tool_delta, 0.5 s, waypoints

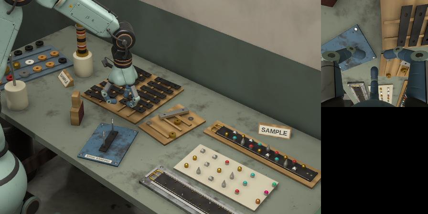R -101 1037 1473, -1 100 -1, 97 1 26, 42, tips 0 -29 132, 25 14 132, -25 14 132. Base. Camera 1133, 1 58 81, 100 -2 0

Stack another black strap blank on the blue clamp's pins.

R580552546500500437501t500500500i500501500m500500500 B500500500
